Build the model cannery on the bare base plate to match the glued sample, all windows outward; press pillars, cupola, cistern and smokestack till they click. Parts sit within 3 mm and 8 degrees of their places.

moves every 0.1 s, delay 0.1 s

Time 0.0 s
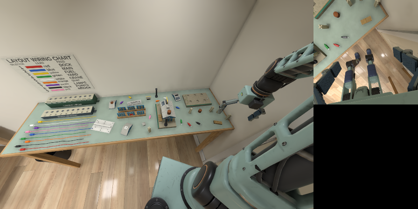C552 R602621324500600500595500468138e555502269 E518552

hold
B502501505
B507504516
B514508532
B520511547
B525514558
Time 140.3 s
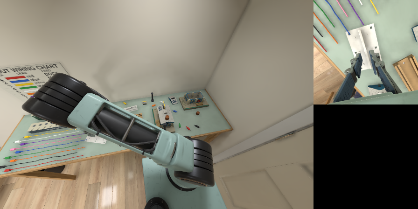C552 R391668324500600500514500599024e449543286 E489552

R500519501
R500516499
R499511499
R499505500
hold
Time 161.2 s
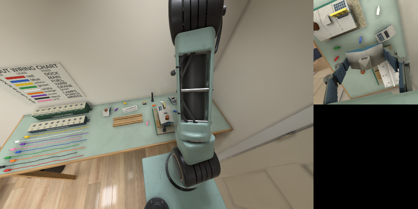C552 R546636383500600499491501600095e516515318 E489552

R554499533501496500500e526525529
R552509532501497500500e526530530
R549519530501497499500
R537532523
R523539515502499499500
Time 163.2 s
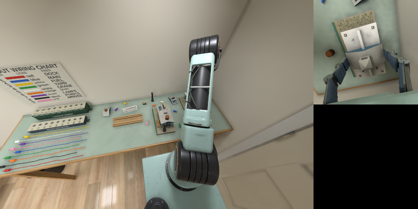C552 R582660404501600499482501598095e538543342 E489552

hold
hold
R500500500500500500514
R500500500500500500510
hold
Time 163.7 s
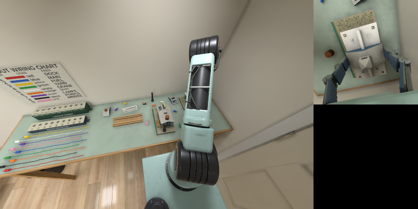C552 R582660404501600499482501598102e538544343 E489552

hold
R500498500
R500489500e495496499
R500480500
R499474500
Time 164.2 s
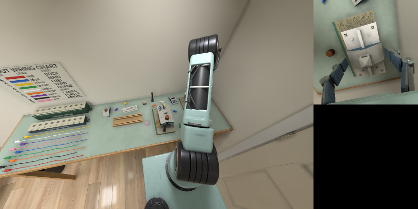C552 R582657404501600499482501598106e538543342 E489552

R499471499
R494467499
R486466497500500500460
R468471493500500500460
R451479489499500500460
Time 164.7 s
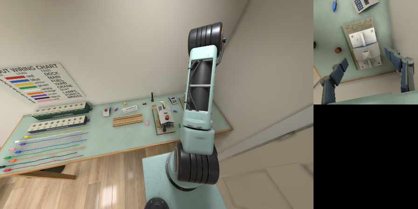C552 R577640403501600500482501598102e534534337 E489552

R443491486499500500460e467479482
R442499485500500500460e467483483
R441502485500500501460e470485483
R440503486499500501468
R439504488
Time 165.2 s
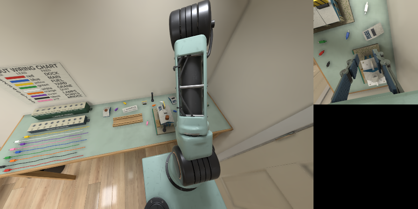C552 R545637396501600500482500598035e517522327 E489552

R439504491
R438503493
R439503496500501501500
R439503499e472504494
R439503502
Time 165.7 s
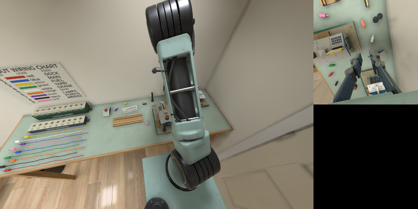C552 R512639392500600500483500599024e504519320 E489552

R439505504
R440508505
R443517506
R449528506
R464537505e478526512
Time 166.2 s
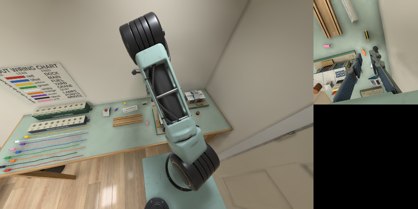C552 R479645396501600499483501599024e489526321 E489552

R480540503e484525512
R492534501
R498524501
R500512500
hold
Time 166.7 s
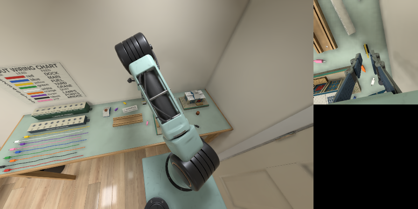C552 R471662397500600499483501599024e481538327 E489552

hold
hold
hold
hold
R501509502
R502519502
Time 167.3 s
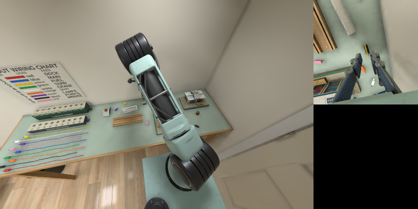C552 R471662397500600500483500599024e482538328 E489552

R502525502500499500500
R501525501
R500520500
R501515500
R500507500
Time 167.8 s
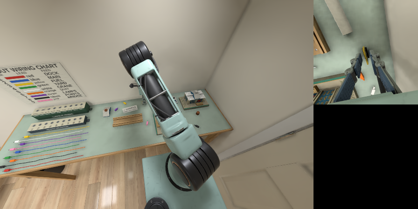C552 R472674397500600499482501598024e481545332 E489552

hold
hold
R500499500500500500476
hold
hold
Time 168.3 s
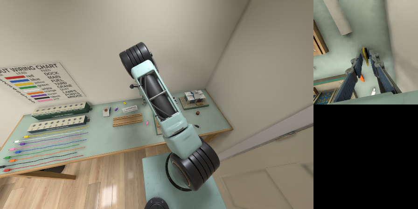C552 R472675397500600500482500598017e481546333 E489552

hold
hold
hold
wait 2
R500490500
R500477500
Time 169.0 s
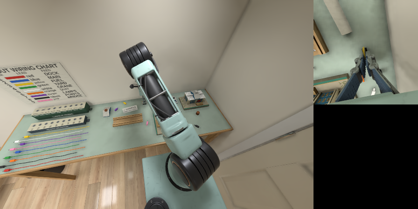C552 R472675397500600500482500598003e481546333 E489552

R502463500500499500500e502479487
R504454501e504475484
R510448502500497500500e511472485
R520448503500496500500e517473487
R536465505499496500500
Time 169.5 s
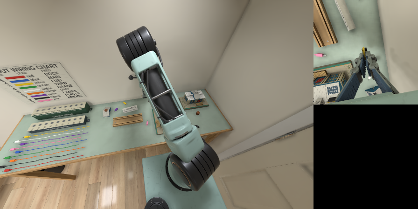C552 R475652398500600501479499598003e484534326 E489552

R550485508499495499500
R558500510499495499500
R559507510500495500500
R559511510500495500500e525504515
R560512509500496500500e524506515
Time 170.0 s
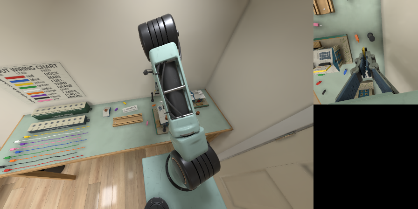C552 R504647402500600500470500595003e498528328 E489552

R558514510500496499500
R556516509501496499500
R548521508501497500500
R538525506501498500500
R522524504
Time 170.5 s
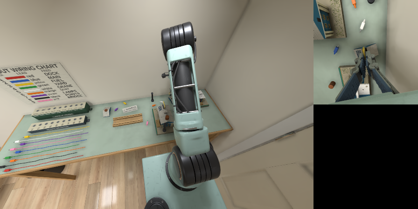C552 R533657406500600499463500593003e513534337 E489552

R508518502
R502510500
hold
hold
hold
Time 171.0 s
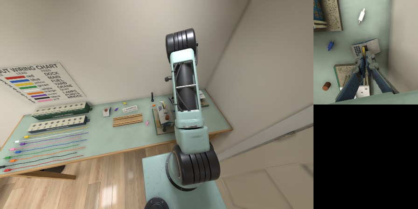C552 R537663407500600500463500593003e517538340 E489552

R499504501499499500500
R498507501
R499507501
R500505500
R500506500
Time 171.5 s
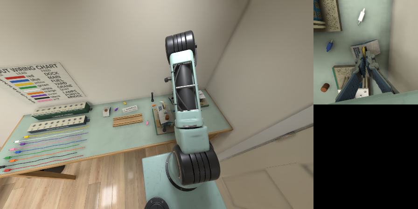C552 R537666407500600499462501593003e517540342 E489552

R500508500
R500506500
hold
hold
R500501500500500500540
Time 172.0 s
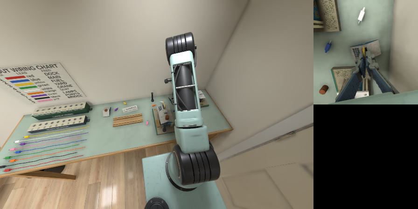C552 R537668407500600499462501593003e517542343 E489552

R500501500500500500540
R500501500500500500540
R500500500500500500540
R500499500500500500540
R500499500500500500540
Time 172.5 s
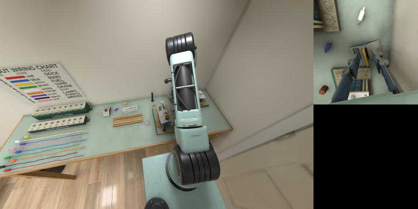C552 R537668407500600499462501593045e517542342 E489552

R500500500500500500540
R500500500500500500540
hold
hold
hold
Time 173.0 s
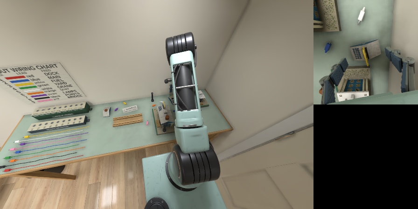C552 R537668407500600499462501593107e517542342 E489552

hold
R499505500
R499514500e496509504
R499521500500501500500
R499523500
R501520500
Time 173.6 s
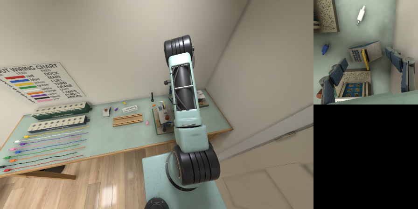C552 R536673407500600499463501593107e516545344 E489552

R501516499
R500510500
R499504500
hold
R500500500500500500460
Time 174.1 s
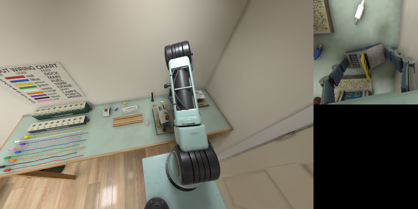C552 R536681407500600499463501593107e517549347 E489552

R500500500500500500460
R500500500500500500460
R500500500500500500460
R500500500500500500490
R500500500500500500490
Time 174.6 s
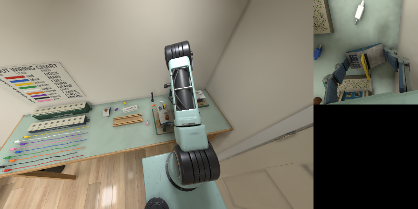C552 R536681407500600500463501593095e517549347 E489552

R500500500500500500490
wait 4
R500489500
R501477499
R507465498500502500500
R514460498500504500500
R524459496500506500500e507478488
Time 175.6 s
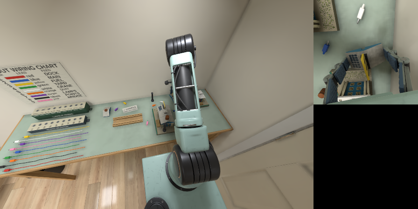C552 R538669406500600500465500594095e517543343 E489552

R533462494499508500500e510481489
R538467494499508501500e515485491
R541472494500507500500
R542480493500507500500
R537489493500506500500
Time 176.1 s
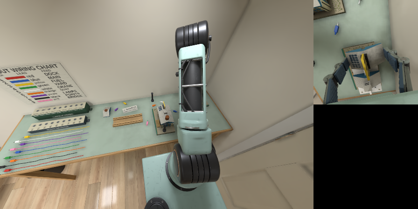C552 R558651403500600500478500598095e524533337 E489552

R524503496
R509513499
R502512500
hold
hold
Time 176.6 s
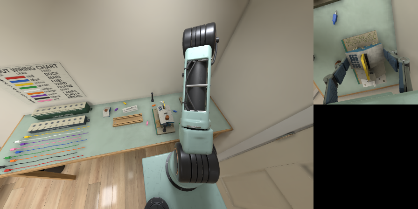C552 R566653401500600500482500598095e530534337 E489552

hold
R502504501499500499500
R505507502
R506508502
R505506501
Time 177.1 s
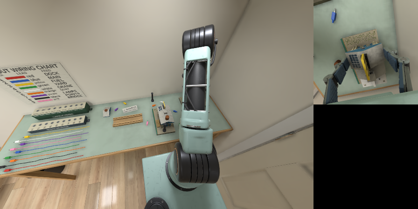C552 R568655401501600499482501598095e530536339 E489552

R503505500
R502504500
R502505500
R501506500
R500507500
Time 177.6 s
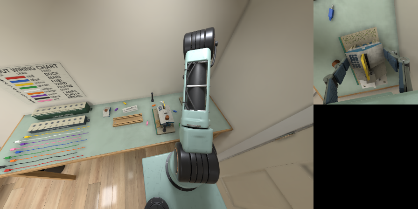C552 R569658402501600499482501598095e531538340 E489552

R499507500
hold
R500501500
hold
hold
R500500500500500500514
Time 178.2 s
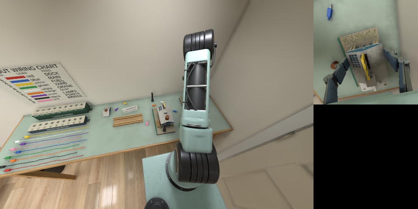C552 R569661402501600499482501598095e532539341 E489552

R500500500500500500510
hold
hold
R500494500
R500483500
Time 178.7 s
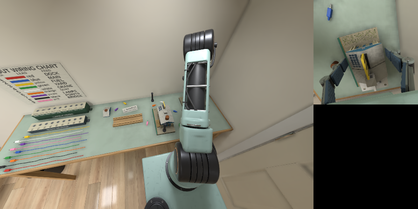C552 R569660401501600499482501598106e532539341 E489552

R500473499e495488491
R500468499e494486490
R502462496500502500460e496482486
R506456490500503500460e498476481
R511464477500504500460e500475478
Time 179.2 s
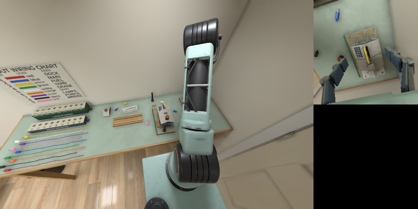C552 R570643400501600500484501599103e530531335 E489552

R517484463500506500460e503477478
R521504454499507501460e507482481
R523514453499506501472e510487485
R520523458499506500500
R516534464500506500500
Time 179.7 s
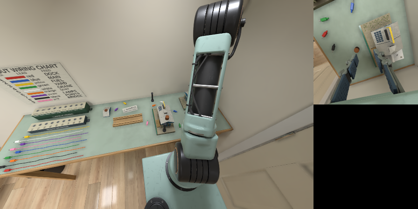C552 R579640379500600500495500600045e532520324 E489552

R512543475500506500500
R508547485499505500500
R504543493499503500500
R501532497e506516514
R500519499
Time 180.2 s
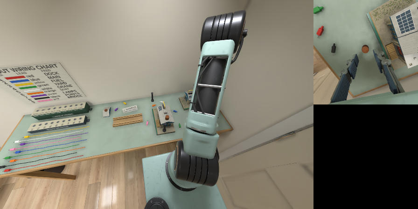C552 R584663368500600499503501600045e540526329 E489552

R500507500
R500501500
hold
hold
R499508500
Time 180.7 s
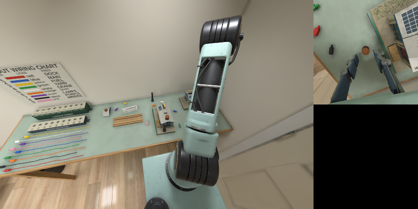C552 R584666368500600499503501600045e541529332 E489552

R499517499
R500521500
R500520500
R500516500
R500511500501500500500
